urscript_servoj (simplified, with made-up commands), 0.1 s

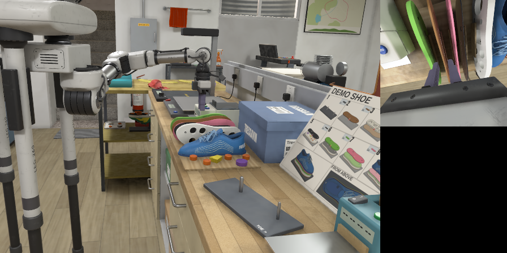R joints -89 104 83 94 -105 -96 -19, 639 341 150, 1 0 -100, 22 -98 0, 22. Torso joints 685. Base. Camera 626 -1043 445, -2 96 -27, 100 4 4
servoj([-1.5597, 1.8178, 1.4407, 1.6450, -1.8249, -1.6731, -0.3352])
rq_move(203)
set_torso([0.685])
set_base([0.000, 0.000, 0.0000])

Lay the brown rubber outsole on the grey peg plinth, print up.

servoj([-1.5568, 1.8100, 1.4455, 1.6478, -1.8155, -1.6663, -0.3392])
